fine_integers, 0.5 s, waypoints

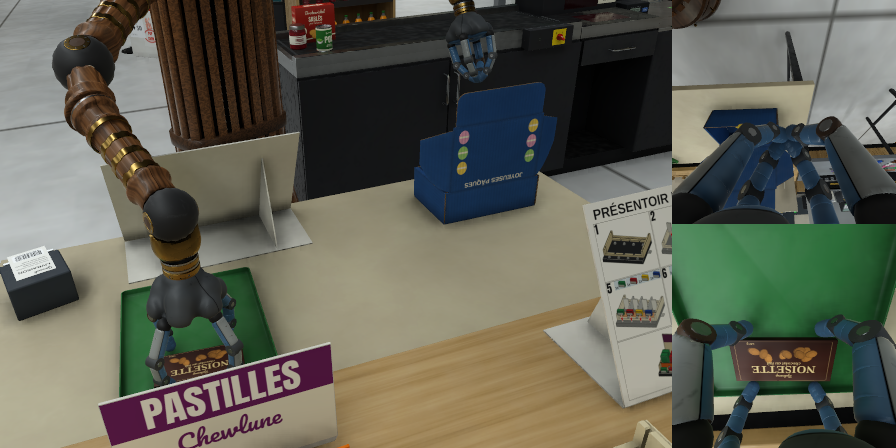R 705 -658 27, 0 0 -100, 97 25 0, 123, tips 0 -71 179, 71 0 179, -1 72 179, -71 0 179. L 519 436 240, 41 -16 -90, -26 93 -28, 4, tips 0 15 175, 6 3 174, -2 -9 174, -8 4 174. Base. Camera 1477 -1027 735, -64 59 -49, 70 72 -5
70546,-65758,2666,-19207,-24848,85,12296,0,-7081,17903,7065,-9,17908,-102,7176,17899,-7070,-8,17863,51887,43620,23963,-4369,26980,-3219,384,0,1489,17467,623,287,17413,-162,-855,17367,-808,352,17381,0,0,0

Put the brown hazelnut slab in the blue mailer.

70284,-65688,2044,-19213,-24826,77,11851,0,-6582,17903,6565,-10,17908,-6,7195,17855,-7097,-17,17865,51862,43643,23950,-4368,26976,-3216,1383,0,2018,17632,1095,76,17654,-52,-1374,17627,-1271,452,17622,2,-3,2
